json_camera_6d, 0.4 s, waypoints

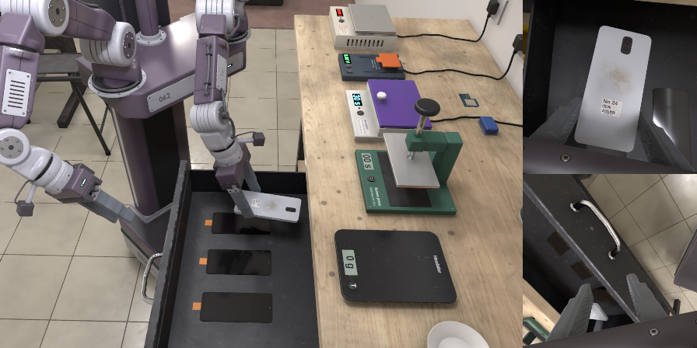R -298 88 981, 58 53 62, -76 7 65, 47. L -25 65 1150, 33 71 62, -19 69 -70, 75. Camera 946, 2 -71 -70
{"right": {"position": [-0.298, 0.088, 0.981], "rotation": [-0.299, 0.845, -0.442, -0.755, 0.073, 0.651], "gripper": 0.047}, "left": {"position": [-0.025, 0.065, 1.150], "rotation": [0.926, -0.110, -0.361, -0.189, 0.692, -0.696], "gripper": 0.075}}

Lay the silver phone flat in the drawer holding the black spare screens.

{"right": {"position": [-0.291, 0.123, 0.990], "rotation": [-0.182, 0.721, -0.669, -0.886, 0.174, 0.429], "gripper": 0.036}, "left": {"position": [0.059, 0.104, 1.186], "rotation": [0.925, -0.112, -0.363, -0.193, 0.685, -0.702], "gripper": 0.065}}
